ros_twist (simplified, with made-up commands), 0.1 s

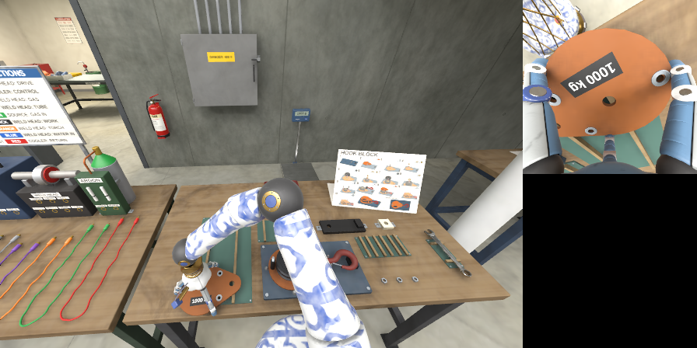R 330 361 -2, 3 1 -100, 79 61 3, 142, tips 0 -91 142, 76 45 143, -79 45 142. Base. Camera 25 148 743, 80 0 -60, -1 -100 0

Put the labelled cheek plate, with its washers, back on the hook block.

twist: {linear: {x: 0.000, y: 0.000, z: 0.000}, angular: {x: 0.00, y: 0.00, z: 0.00}}
gripper: {position: 0.142}
thumb: {thumb_x: 0.000, thumb_y: 0.009, thumb_z: -0.015}
index: {index_x: 0.006, index_y: 0.012, index_z: 0.003}
middle: {middle_x: 0.000, middle_y: 0.000, middle_z: 0.000}
cmd_vel: {linear: {x: 0.000, y: 0.000}, angular: {z: 0.00}}
